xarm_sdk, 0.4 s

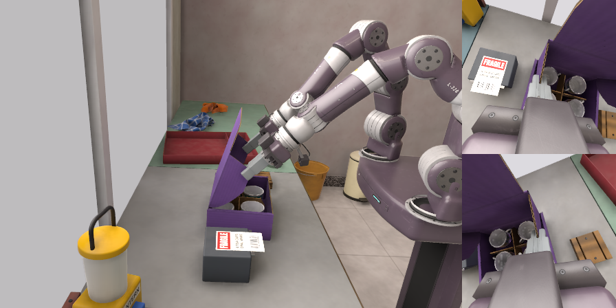R 516 -104 190, 69 -5 -72, -11 -99 -4, 3. L 520 105 194, 69 4 -72, 9 -100 4, 3. Base. Camera 556 949 566, 1 -93 -36, -100 -4 6
right.set_servo_cartesian([516.2, -103.9, 190.4, -177.2, -43.6, -8.5])
right.set_gripper_position(26)
left.set_servo_cartesian([519.8, 105.0, 194.1, 177.0, -43.7, 7.3])
left.set_gripper_position(24)
base.move(0.0, 0.0, 0.0)

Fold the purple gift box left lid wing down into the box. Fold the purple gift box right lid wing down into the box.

right.set_servo_cartesian([484.6, -109.1, 145.0, -178.2, -45.2, -3.3])
right.set_gripper_position(0)
left.set_servo_cartesian([489.5, 110.5, 146.0, 178.6, -45.2, 1.8])
left.set_gripper_position(0)
base.move(-0.1, 0.0, 0.0)
